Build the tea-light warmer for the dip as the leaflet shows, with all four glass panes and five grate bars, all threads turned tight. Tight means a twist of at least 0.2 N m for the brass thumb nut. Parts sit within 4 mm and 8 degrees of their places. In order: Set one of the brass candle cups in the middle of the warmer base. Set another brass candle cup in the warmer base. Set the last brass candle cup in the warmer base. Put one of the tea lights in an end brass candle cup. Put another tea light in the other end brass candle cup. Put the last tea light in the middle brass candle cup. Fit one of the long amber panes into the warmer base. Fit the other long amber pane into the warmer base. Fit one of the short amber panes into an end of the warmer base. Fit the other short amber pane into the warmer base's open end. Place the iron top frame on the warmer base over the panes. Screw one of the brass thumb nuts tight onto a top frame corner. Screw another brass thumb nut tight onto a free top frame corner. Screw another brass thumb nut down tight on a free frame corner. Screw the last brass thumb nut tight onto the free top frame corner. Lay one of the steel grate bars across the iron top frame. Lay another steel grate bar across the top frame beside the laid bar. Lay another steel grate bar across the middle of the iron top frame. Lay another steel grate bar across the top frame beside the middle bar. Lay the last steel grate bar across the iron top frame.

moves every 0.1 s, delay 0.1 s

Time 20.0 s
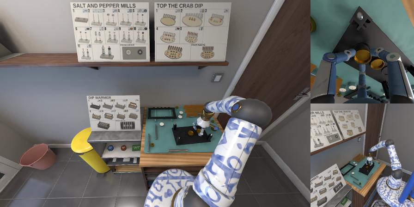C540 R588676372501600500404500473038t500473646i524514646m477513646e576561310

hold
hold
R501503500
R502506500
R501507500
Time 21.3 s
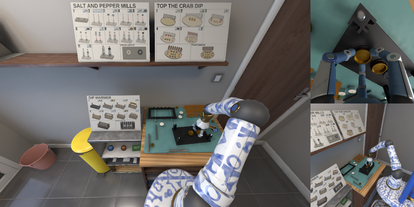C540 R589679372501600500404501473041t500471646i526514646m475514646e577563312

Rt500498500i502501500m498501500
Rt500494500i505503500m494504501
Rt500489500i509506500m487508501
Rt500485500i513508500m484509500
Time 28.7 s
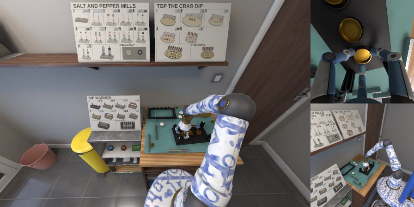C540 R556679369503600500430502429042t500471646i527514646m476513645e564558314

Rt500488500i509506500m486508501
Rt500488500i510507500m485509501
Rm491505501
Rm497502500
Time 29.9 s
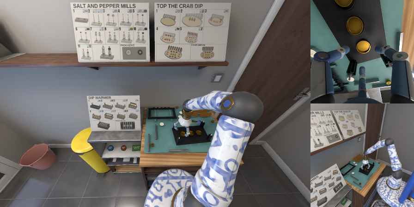C540 R553666370503600501430502429071t500457646i538522646m462522646e562552308

R459495527499497501500
R456509528499497501500
R456518528500497501500
R457522528500498501500
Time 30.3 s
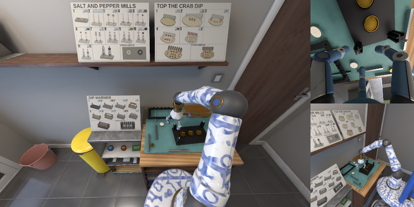C540 R537662381502600499433501426071t500457646i538522646m462522646e556556316

R458524527500498501500
R462525525501498501500
R472523518501498501500
R484520510
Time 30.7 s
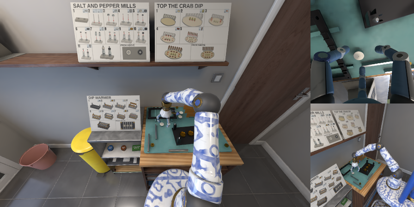C540 R520672393501600498435499424071t500457646i538522646m462522646e548569329

R493512504
R498505501
hold
hold
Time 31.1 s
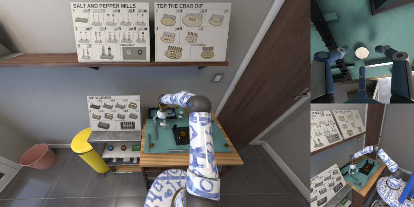C540 R516677395500600499436499423071t500457646i538522646m462522646e546574333

R501504500501500500500t500502500i498499500m502499500
R502509500t500508500i493496500m507496500
R502511500t500512500i490494500m510494500
R501509500501500500500t500512500i490494500m510494500
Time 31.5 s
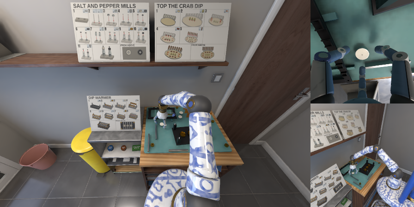C540 R516679396500600500436500423066t500459646i536521646m464521647e546574333

R500505500t500511500i490494500m510494500
Rt500511500i490494500m510494500
Rt500502500i498499500m502499500
Rt500504499i494497498m506496498
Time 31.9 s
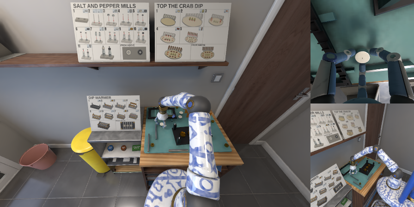C540 R516682396500600500436501423038t500474646i524514647m476514647e546575334

Rt500508497i490494495m511494495
R500498500t500512496i486492494m515492494
R500490500
R501480499t500510496i487493494m513492494
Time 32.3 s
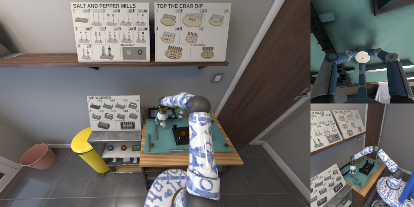C540 R516681396500600500436501423032t500477646i521512646m479512646e546575334

R505471497i486493494m513492494
R509465495t500510496i486492494m514492494
R515464490t500511495i485492493m515491493
R521465486499501500500
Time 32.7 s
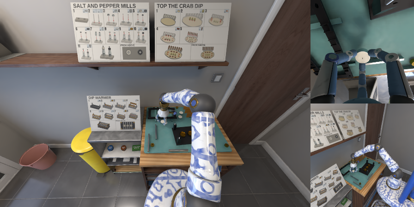C540 R518670394500600501436501423032t500477646i521512645m479512646e547568329

R528468482499502500500
R533472479500502500500
R538477476499502500500
R541482474499503500500
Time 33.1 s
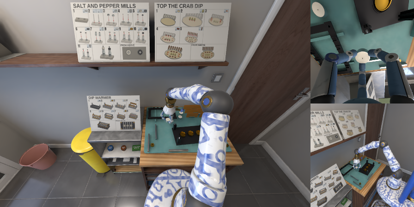C540 R529657387500600501434501425031t500477646i521512645m479512646e553558318

R542490473499503500500
R542499473499502500500
R538513476499502500500
R530525482
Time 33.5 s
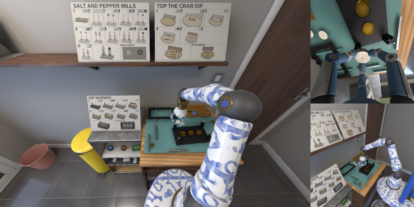C540 R546652376500600501432501427031t500477646i521512645m479512646e559550306

R519534488499502499500
R512538492
R505534496
R502525498
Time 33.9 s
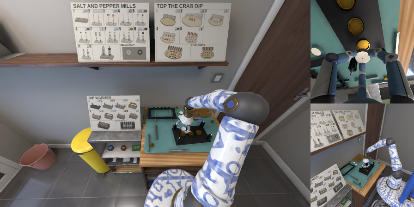C540 R555666370500600500430500429031t500477646i521512645m479512646e564552307

R500513499
hold
R500500500
hold
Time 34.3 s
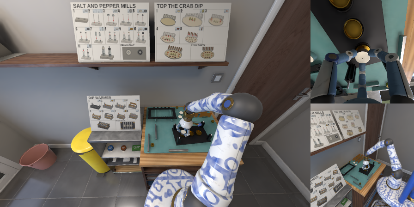C540 R556673369501600500430500429031t500477646i521512645m479512646e565555310

hold
R500504500501500499500
R500509499502500498500
R499510499
R499509500
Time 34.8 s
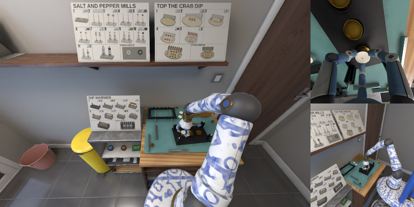C540 R556674369502600501430502429031t500477646i521512645m479512646e564555311

hold
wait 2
Rt500508497i489494496m512494495
Rt500503499i496498499m504498499
Rt500499500i501500500m499500500
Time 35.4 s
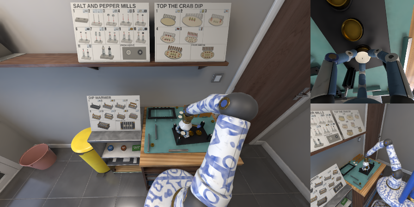C540 R556677369502600502430503429032t500477646i521512645m478512646e564556312

Rt500499500i501501500m499501500
R500501500t500498500i501501500m499501500
Rt500498500i502501500m498501500
Rt500494500i505503500m495503500
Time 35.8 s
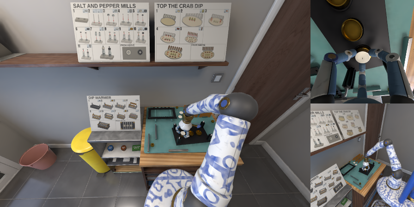C540 R556677369502600502430503429036t500475646i522513646m477513646e564556312

Rt500488500i510506500m490506500
Rt500484500i515508500m487508500
Rt500483500i515508501m486508500
hold
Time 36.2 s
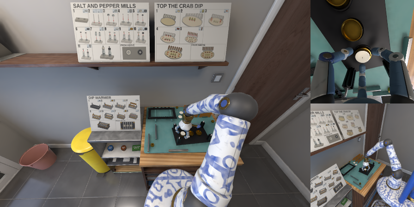C540 R556677369502600502430503429056t500463646i531518646m468518647e564556312

hold
hold
hold
R500498500
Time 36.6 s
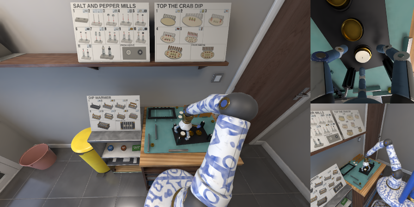C540 R556677369502600502430503429079t500452646i541524647m459523646e564556312

R500489500
R501478502
R502467509500501500500
R502461517500502500500
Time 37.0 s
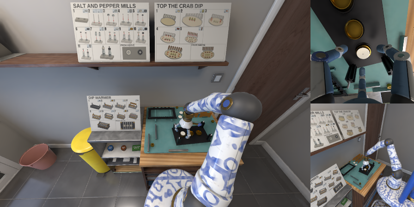C540 R556669371503600502430503429079t500452646i541524647m459524646e563553308

R504465529499504500500
R505473539499506501500
R507483549499508501500
R508492553500508501500
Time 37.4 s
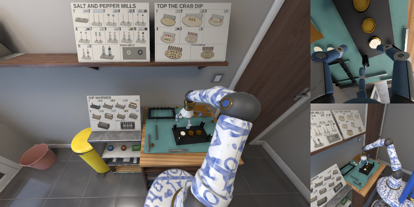C540 R558657383502600501425502434079t500452646i541524647m459524646e563554310

R507501554500508501500
R507508552500508500500
R507517548501508500500
R506525542501507500500
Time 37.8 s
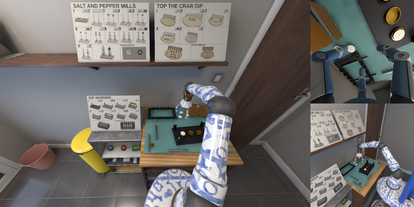C540 R562659407500600499417500445079t500452646i541524647m459524646e563575330

R504533532501505500500
R503538523501503500500
R502536513
R501528505501501499500
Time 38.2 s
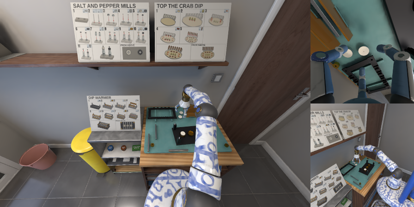C540 R563671417500600499414499449079t500452646i541524647m459524646e560589338

R500516501
hold
R500501500
hold
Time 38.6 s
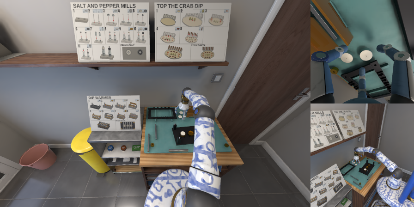C540 R563677418500600500414500449079t500452646i541524647m459524646e560594340

R500501500t500503500i497499500m503499500
R500505500t500508500i493496500m507496500
R500509500t500512500i489494500m510494500
R500511500t500512500i489494500m510494500
R500509500t500511500i489494500m510494500
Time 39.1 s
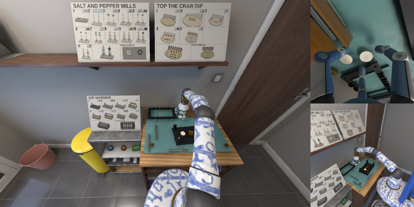C540 R563680418500600500414500449062t500461646i534520647m466520647e560595340

R500505500501500500500t500511500i489494500m510494500
Rt500511500i491494500m510494500
Rt500503499i495497498m505498498
Rt500503498i492496496m508496497
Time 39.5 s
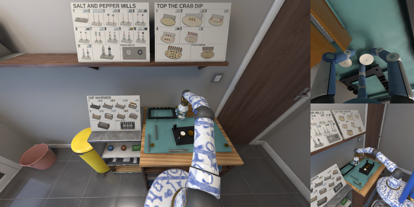C540 R563682418500600500414501449038t500475646i525513648m475513647e560595340

Rt500504497i489495494m510495495
R500498500i489496496m510496496
R500490499t500503499
R500481498i490498497
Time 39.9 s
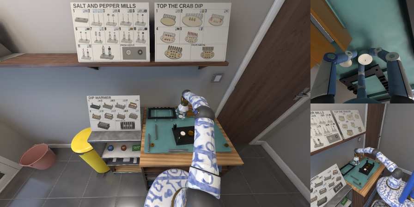C540 R563682418500600500414501449033t500478644i523510645m475511645e560595340

R503472495
R507468491500501500500
R511468483
R515470476499501500500
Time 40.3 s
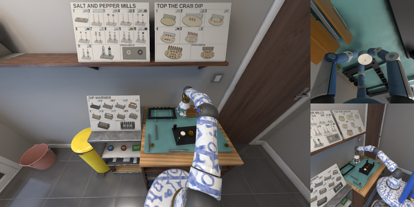C540 R565671416501600501414501450033t500479643i523510645m475510645e561588337

R520476469499502500500
R523481464
R526487461499502501500
R528493458499503501500e519474468
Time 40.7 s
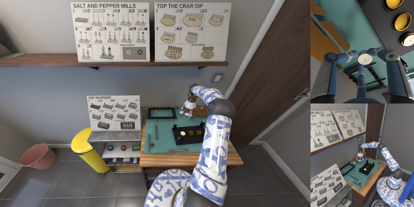C540 R572661404501600501412501452033t500479643i523510645m475510645e567572326

R528498458
R527502459499502500500
R524507463499502500500
R521512467499502500500
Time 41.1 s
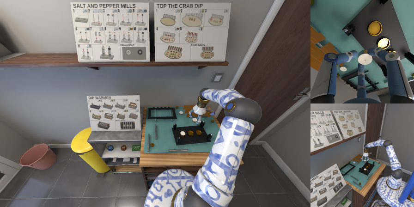C540 R583659386500600501411501455033t500479643i523510645m475510645e573562313

R517518475
R512524482500501500500
R507524490500501500500
R503520495
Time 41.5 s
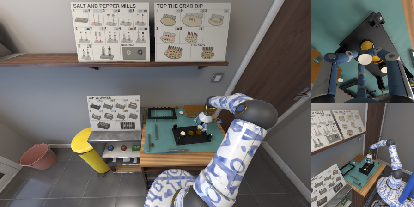C540 R591668374500600501410501457033t500479643i523510645m475510645e578561308

R501512498
hold
hold
hold
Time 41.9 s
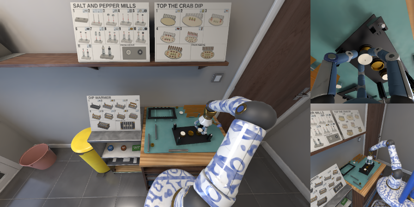C540 R592672373500600500410501457033t500479643i523510645m475510645e579562309

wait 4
R500500500
R499502499
R497506498499500502500
R497509498
R499510499499500501500
